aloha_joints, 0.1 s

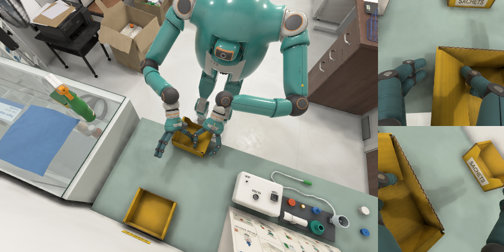R joints 52 33 -30 101 31 -67 75, 618 -83 904, 68 34 -65, 71 -52 48, 126, tips 0 -101 127, 12 101 130, -12 102 129. L joints 71 35 -62 106 -159 81 -15, 572 29 889, 73 -9 -68, -10 -99 2, 60, tips 0 44 145, 12 -34 147, -12 -34 147. Torso joints 461. Base. Camera 847 41 1651, -42 -13 -90, -31 95 1
[1.232, 0.616, -1.081, 1.850, -2.772, 1.422, -0.258, 0.48, 0.000, 0.044, 0.145, 0.012, -0.034, 0.147, -0.012, -0.034, 0.147, 0.899, 0.577, -0.515, 1.771, 0.543, -1.165, 1.303, 1.00, 0.000, -0.101, 0.127, 0.012, 0.101, 0.130, -0.012, 0.102, 0.129, 0.461, 0.000, 0.000, 0.000]

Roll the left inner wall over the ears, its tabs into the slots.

[1.241, 0.624, -1.091, 1.842, -2.765, 1.407, -0.289, 0.44, 0.000, 0.043, 0.145, 0.012, -0.029, 0.147, -0.012, -0.028, 0.147, 0.882, 0.569, -0.539, 1.777, 0.473, -1.149, 1.311, 1.00, 0.000, -0.107, 0.121, 0.012, 0.102, 0.128, -0.012, 0.102, 0.128, 0.460, 0.000, 0.000, 0.000]
